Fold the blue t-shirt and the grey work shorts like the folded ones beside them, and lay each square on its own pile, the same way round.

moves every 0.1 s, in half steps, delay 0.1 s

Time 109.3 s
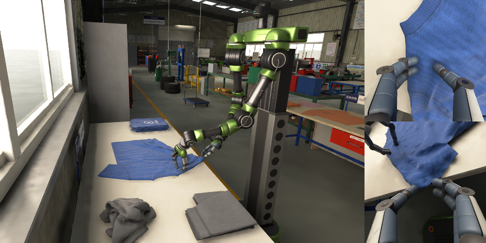C516 R546677651432564464478528593031t500476645i512523646m488523647e618593744 L502679604500600500426500567030t500524645i512477647m488477647e596595603

R518480509507504484500 L504464502501490502500i500500499m500500499
R515478509507504484500 L504462502500490500500
R509476508507504484500 L506464501500490500500
R505474506508504481500 L504464502500490500500
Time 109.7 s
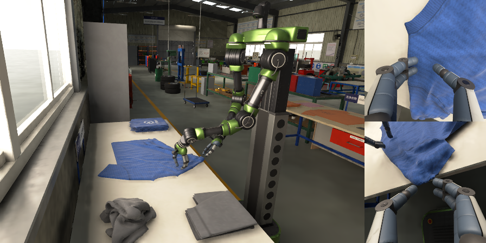C516 R548674653438572468481526595032t500475645i512523646m488524647e620591748 L502674605500600500422500563030t500524645i512477646m488477646e599596604

R502474506509504480500 L503462500500490500500
R499472508509504477500 L506460501500488500500
R492466509511506475500 L508458501500486500500
R485460510514506473500 L511456501500486500500
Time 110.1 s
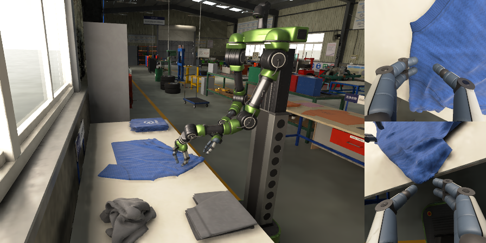C516 R549670654446579472486524596032t500475645i512523646m488524647e623591747 L503668605500600500419500558030t500524645i512477646m488477646e602597604

R476454509516506472500 L513454503500484500500
R471452509514506470500 L518456503500484500500
R468452511516508469500 L524456504500484500500
R463454512514506470500 L528456506500484500500
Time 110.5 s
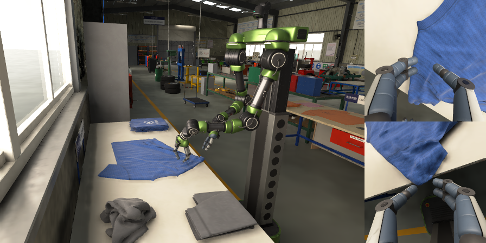C516 R545663655459589479492519598032t500475645i512523646m488524647e626592741 L505662605500600500414500551030t500524645i512477646m488477646e606598605

R462456513514506470500 L534458506500484500500
R460458517514506470500 L536460506500484500500
R458462522514506470500 L540462508500484500500
R456464526513506471500 L543464508500484500500
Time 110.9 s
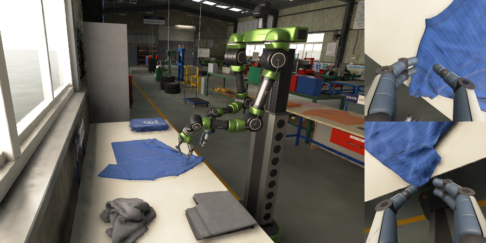C516 R539657657473596487498512599032t500475645i512523646m488524647e622596731 L509655606500600500410500543030t500524645i512477646m488477646e612600606

R453468528512504474500 L543466508500486500500
R455470530511504475500 L543468508500486500500
R455474530511504475500 L542472507500488500500
R456476528511504478500 L542476507502488499500
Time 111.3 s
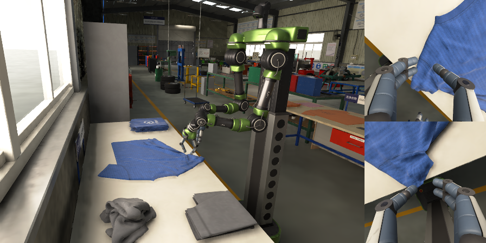C516 R533652661486599493501507600032t500475645i512523646m488524647e617598724 L515650607499600500407500537030t500524645i512477646m488477646e618600607

R459480529509504480500 L538480508500490500500
R463482525507502484500 L534482506500492500500
R476488518 L524488504500494500500
R488494510503502495500
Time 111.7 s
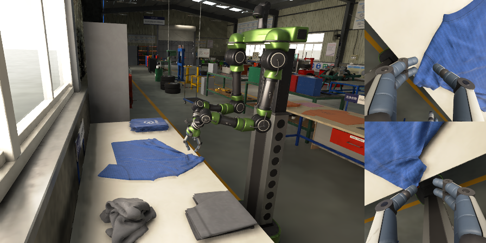C516 R526649666498600499504501600032t500475645i512523646m488524647e606601717 L522647608499600500405500531030t500524645i512477646m488477646e625601607

L507496502
hold
hold
hold
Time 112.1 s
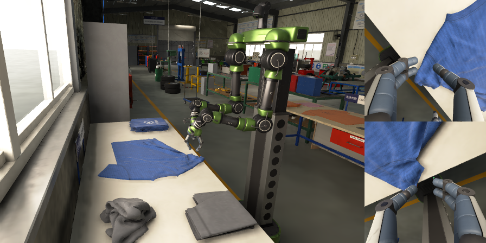C516 R525649667500600500505500600032t500475645i512523646m488524647e606601716 L523646608500600500404500530030t500524645i512477646m488477646e625601607

B500499500
B501493500
B503481500
B505467501
B507455501
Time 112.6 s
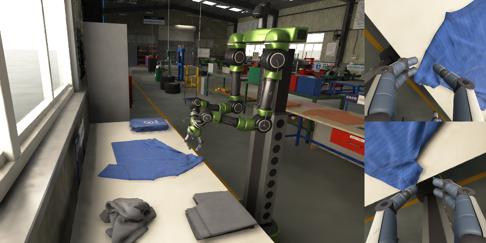C516 R523648670500600501504499600032t500475645i512523646m488524647e602601723 L521646612499600501404499530030t500524645i512477646m488477646e622601614

B509446501
B510442501
B509443501
B508447501
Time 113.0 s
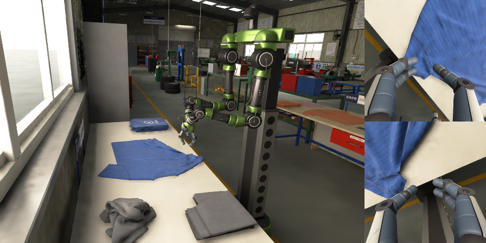C516 R511649693500600500504500600032t500475645i512523646m488524647e591601745 L509646635500600500404500529030t500524645i512477646m488477646e611601636

L508500494500500500500 B507454501
B506465500
B504478500
B502491500
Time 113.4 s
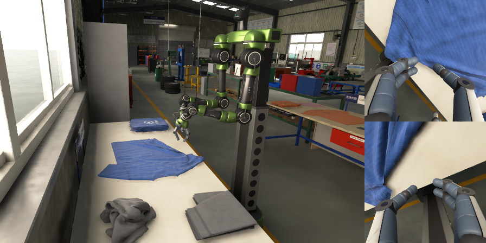C516 R503649709500600499504501600032t500475645i512523646m488524647e584601759 L501646651500600499404500529030t500524645i512477646m488477646e604601650

hold
hold
L503498497
hold
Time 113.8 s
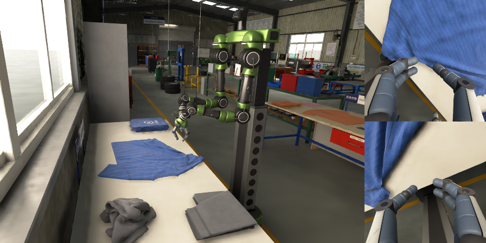C516 R503648709500600500504500600032t500475645i512523646m488524647e583601759 L501646650500600500404500529030t500524645i512477646m488477646e604601651

R499500506
hold
hold
hold
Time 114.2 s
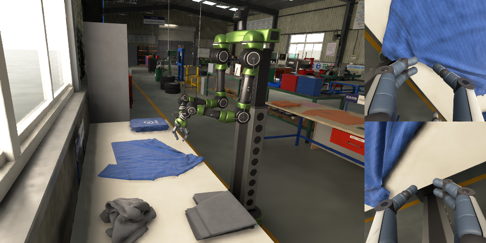C516 R503649710500600500504500600032t500475645i512523646m488524647e583601760 L501646651500600500404500529030t500524645i512477646m488477646e603601651

hold
R503504500 L503504500
R501518502e499518498 L501516502e500518500
R501536502e499536498 L501536502e500536500
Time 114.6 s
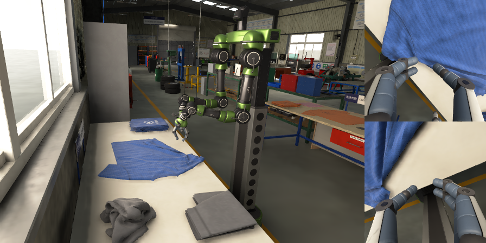C516 R503649709500600500504500600032t500475645i512523646m488524647e583601760 L501646651500600500404500529030t500524645i512477646m488477646e603601651

R501552502e500552500 L501552502e500552500
R502556499e500558500 L502558499e500556500
R502552499e499558498 L502552499e500558500
R503538500e499544498 L503538500e497544500
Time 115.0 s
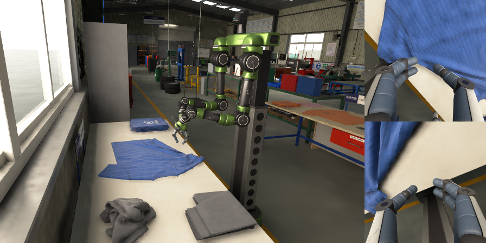C516 R503657709500600500504500600032t500475645i512523646m488524647e583609760 L501655651500600500404500529030t500524645i512477646m488477646e603610651

hold
hold
hold
hold
